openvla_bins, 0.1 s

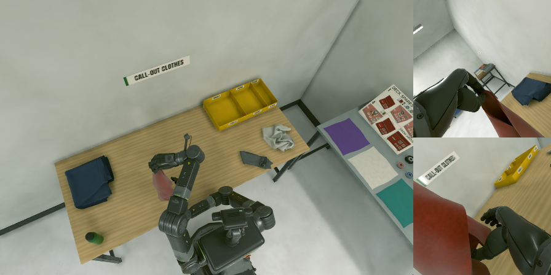R -234 291 1594, -84 -40 37, 54 -74 41, 76, tips 15 1 124, 22 92 126, 4 92 125, -13 93 122, -27 90 109. L -245 133 1242, -56 45 70, 82 16 55, 0, tips 12 -45 121, 16 -59 126, 4 -60 126, -13 -51 122, -28 -53 109. Base. Camera 1736, 4 -47 -88

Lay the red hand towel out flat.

128 128 128 128 128 128 201 128 128 128 128 128 128 128 128 128 128 128 128 128 128 128 128 128 128 128 128 128 0 128 128 128 128 128 128 128 128 128 128 128 128 128 128 128 128 128 128
